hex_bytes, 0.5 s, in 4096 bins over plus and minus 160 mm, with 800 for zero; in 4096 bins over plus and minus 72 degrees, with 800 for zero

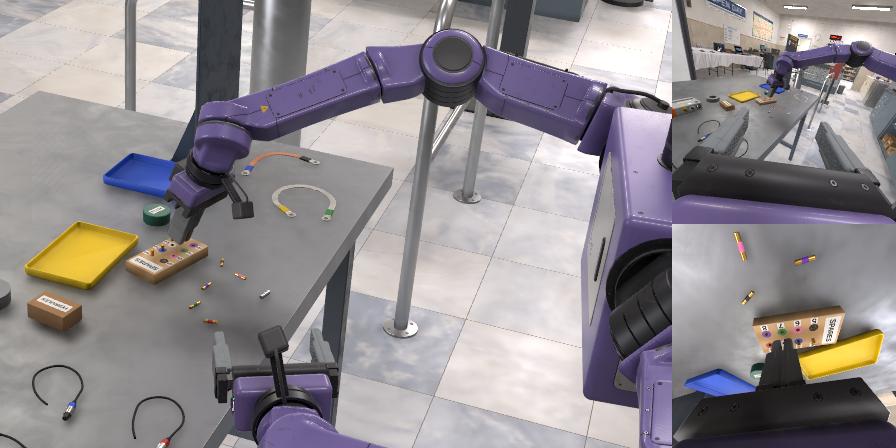R -165 846 1500, -31 93 21, -55 0 -83, 4. L -13 697 998, -18 7 98, 98 -1 18, 94. Camera 894, 4 48 88, 100 -9 0

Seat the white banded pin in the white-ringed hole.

80F7FD833800800800FFF800800801800800800000
